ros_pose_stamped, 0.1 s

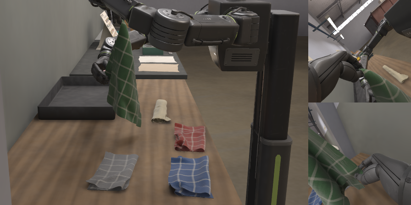R 504 9 227, -47 73 -50, 84 54 0, 0, tips 14 36 103, 18 46 105, 3 39 104, -10 38 102, -23 40 92. L 455 49 430, -11 -47 -88, 21 85 -48, 0, tips 13 -39 101, 18 -47 105, 3 -47 104, -11 -43 102, -24 -45 92. Base. Camera 380 1544 570, -3 -96 -27, -100 3 1
right_pose: {position: {x: 0.5045, y: 0.0091, z: 0.2275}, orientation: {x: -0.415, y: -0.760, z: -0.240, w: 0.439}}
right_gripper: {position: 0.0000}
right_thumb: {thumb_x: 0.0140, thumb_y: 0.0358, thumb_z: 0.1027}
right_index: {index_x: 0.0181, index_y: 0.0465, index_z: 0.1050}
right_middle: {middle_x: 0.0033, middle_y: 0.0394, middle_z: 0.1043}
right_ring: {ring_x: -0.0102, ring_y: 0.0379, ring_z: 0.1016}
right_little: {little_x: -0.0226, little_y: 0.0401, little_z: 0.0918}
left_pose: {position: {x: 0.4549, y: 0.0490, z: 0.4299}, orientation: {x: -0.115, y: -0.962, z: 0.247, w: 0.029}}
left_gripper: {position: 0.0000}
left_thumb: {thumb_x: 0.0127, thumb_y: -0.0390, thumb_z: 0.1011}
left_index: {index_x: 0.0175, index_y: -0.0466, index_z: 0.1045}
left_middle: {middle_x: 0.0034, middle_y: -0.0465, middle_z: 0.1040}
left_ring: {ring_x: -0.0107, ring_y: -0.0428, ring_z: 0.1023}
left_little: {little_x: -0.0236, little_y: -0.0452, little_z: 0.0916}
base: {forward: 0.0000, left: 0.0000, turn_left: 0.000}

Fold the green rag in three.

right_pose: {position: {x: 0.5110, y: -0.0094, z: 0.2335}, orientation: {x: -0.432, y: -0.780, z: -0.223, w: 0.393}}
right_thumb: {thumb_x: 0.0149, thumb_y: 0.0513, thumb_z: 0.0957}
right_index: {index_x: 0.0170, index_y: 0.0362, index_z: 0.1009}
right_middle: {middle_x: 0.0039, middle_y: 0.0347, middle_z: 0.1018}
right_ring: {ring_x: -0.0102, ring_y: 0.0380, ring_z: 0.1016}
right_little: {little_x: -0.0227, little_y: 0.0400, little_z: 0.0918}
left_pose: {position: {x: 0.4548, y: 0.0575, z: 0.4262}, orientation: {x: -0.111, y: -0.964, z: 0.239, w: 0.025}}
left_thumb: {thumb_x: 0.0150, thumb_y: -0.0492, thumb_z: 0.0964}
left_index: {index_x: 0.0172, index_y: -0.0378, index_z: 0.1008}
left_middle: {middle_x: 0.0036, middle_y: -0.0433, middle_z: 0.1026}
left_ring: {ring_x: -0.0107, ring_y: -0.0427, ring_z: 0.1023}
left_little: {little_x: -0.0235, little_y: -0.0456, little_z: 0.0916}
